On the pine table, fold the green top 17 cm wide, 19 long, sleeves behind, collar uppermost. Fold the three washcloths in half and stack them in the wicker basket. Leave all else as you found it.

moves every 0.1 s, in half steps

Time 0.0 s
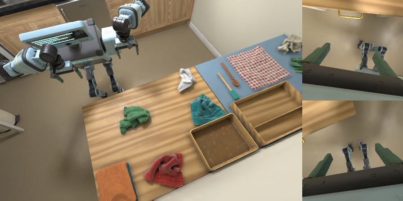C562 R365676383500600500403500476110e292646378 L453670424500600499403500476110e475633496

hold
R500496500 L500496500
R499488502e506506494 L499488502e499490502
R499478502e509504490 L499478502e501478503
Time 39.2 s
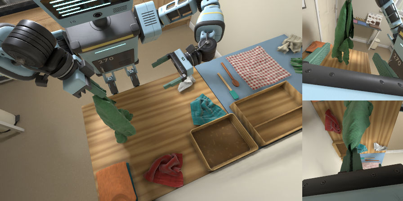C562 R455597307537593499460516590004e372584331 L500616339410526464463500593110e560593434

L501500496498488499500e497488514
L502500494498480499500
L505500493499474497500e492478531
L511506494501470498500e488476536
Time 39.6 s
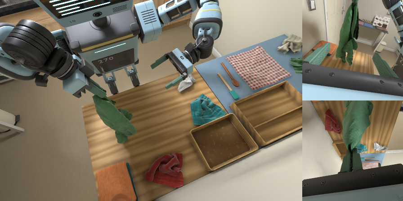C562 R455598307537593499460516590004e372584331 L500616338416526453451501587110e559590438

L519508497501464498500e487476544
L526514500501460498500e488478551
L532516506503456497500e488480553
L539524511506456496500e489484556
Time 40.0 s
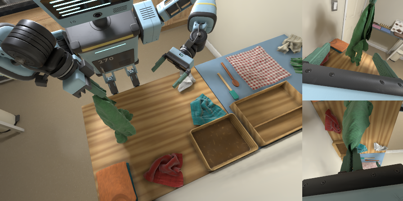C562 R455597307537593499460516590004e372584332 L505619338433528431428501570110e557585449

L543528517506456496500e488488553
L543530521507460494500
L539530526509464495500
L535528527508468497500
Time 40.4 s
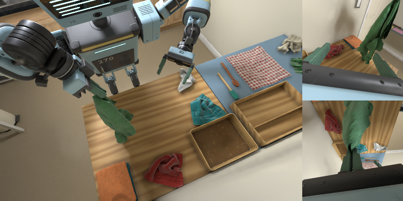C562 R455598307537593499460516590004e372584331 L513624341455532417412501548110e554584460

L529524524508474497500
L521520519505482498500
L511512511504490500500
hold
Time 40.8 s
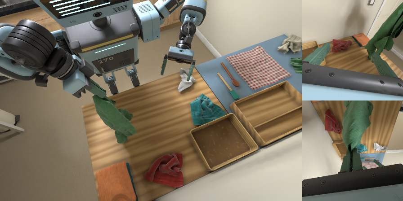C562 R455598307537593499460516590004e372584331 L519629346470537412405500532110e553584465

hold
hold
hold
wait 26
L504498500498498499500
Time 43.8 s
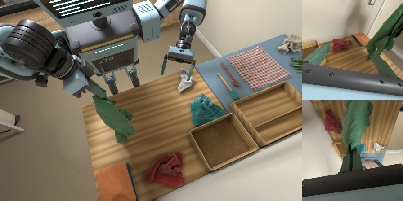C562 R455597307537593499460516590004e372584331 L519630346470538412405500532110e553583465

L513494501496496500500
L521490502496494500500
L529484503495490502500
L535480503492488503500
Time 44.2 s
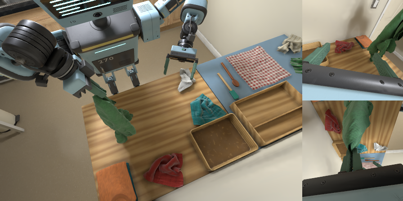C562 R455597307537593499460516590004e372584331 L523627347474535410404500527110e553585468

L542480504490486504500e515536527
L548480504490484504500e518546531
L551480507489482506500
L553482508491482507500
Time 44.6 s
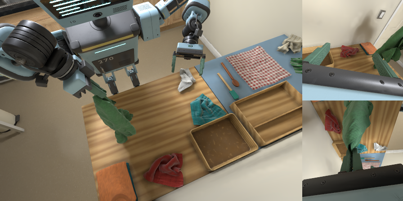C562 R455598307536593500460516590004e372584331 L532623348484527405401498516110e556594474

L551484507491484507500e516554526
L547490506492484510500e522568521
R500500500 L539498505493486512500e523574513
L532502502496490511500e521572506
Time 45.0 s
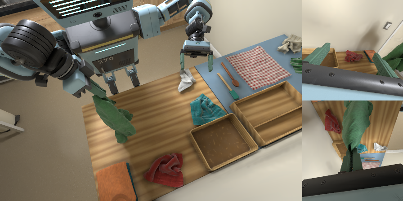C562 R455597307537593499460516590004e372584332 L542621349493520402401491506110e560607478

L521506495497494512500e522574494
L508510490500498511500e522574483
L495514485501502509500e520568476
L480514479503506510500e522566466
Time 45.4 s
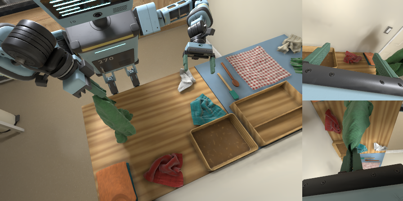C562 R455597307537593499460516590004e372584331 L544623347493519402401484504110e565622476

L465514475505512509500
L451512472507516505500e520552443
L440510472506520500500e515542439
L429506472508524497500e514532437
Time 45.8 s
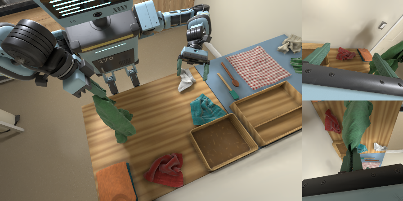C562 R455597307537593499460516590004e372584332 L534625341481522404403480514110e568634464

L422506475509528495500e510524431
L414502479507530492500e507514428
L412502483508530490500e505508427
L415500488507530488500e503498432
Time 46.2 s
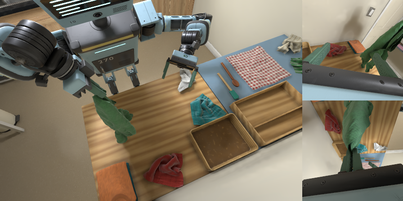C562 R455598307536593499460516590004e372584331 L517626337463530412407484534110e570637449

L419498494506530485500e499488437
L423500500506528485500e497484443
L429502504506526485500e495486447
L438502505506524485500e496486451
